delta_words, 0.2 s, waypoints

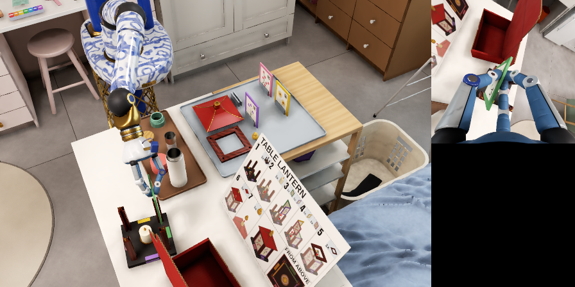R -215 938 651, 27 70 -66, -94 4 -34, 1, tips 0 -11 147, 5 5 146, -6 5 145. Base. Camera 1195, -3 75 66, 100 4 0

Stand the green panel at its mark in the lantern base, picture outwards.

R left 2 down 4 away 2 open 6t500517491i482488486m517489487 B500500500
